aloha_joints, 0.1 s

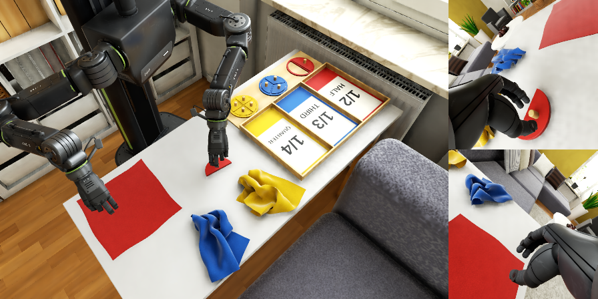R joints 98 120 -87 124 75 -67 29, 328 -525 132, 0 0 -100, 92 -38 0, 28, tips 12 19 104, 20 59 106, 5 59 106, -8 34 55, -18 32 50. L joints 89 -3 -99 78 76 -47 25, 481 -210 41, 0 0 -100, -45 89 1, 29, tips 12 -19 105, 20 -60 106, 5 -60 105, -9 -34 55, -18 -33 50. Torso joints 511. Base. Camera 834 -699 926, -31 49 -81, 87 48 -5
[1.558, -0.058, -1.724, 1.363, 1.326, -0.818, 0.442, 0.35, 0.012, -0.019, 0.105, 0.020, -0.060, 0.106, 0.005, -0.060, 0.105, -0.009, -0.034, 0.055, -0.018, -0.033, 0.050, 1.705, 2.090, -1.511, 2.167, 1.314, -1.178, 0.508, 0.35, 0.012, 0.019, 0.104, 0.020, 0.059, 0.106, 0.005, 0.059, 0.106, -0.008, 0.034, 0.055, -0.018, 0.032, 0.050, 0.511, 0.000, 0.000, 0.000]

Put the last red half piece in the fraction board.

[1.485, -0.061, -1.689, 1.347, 1.250, -0.837, 0.434, 0.36, 0.012, -0.018, 0.105, 0.020, -0.060, 0.106, 0.005, -0.060, 0.105, -0.009, -0.034, 0.056, -0.018, -0.033, 0.050, 1.705, 2.091, -1.512, 2.167, 1.314, -1.177, 0.508, 0.35, 0.012, 0.019, 0.104, 0.020, 0.060, 0.106, 0.005, 0.059, 0.106, -0.008, 0.034, 0.055, -0.017, 0.032, 0.050, 0.511, 0.000, 0.000, 0.000]
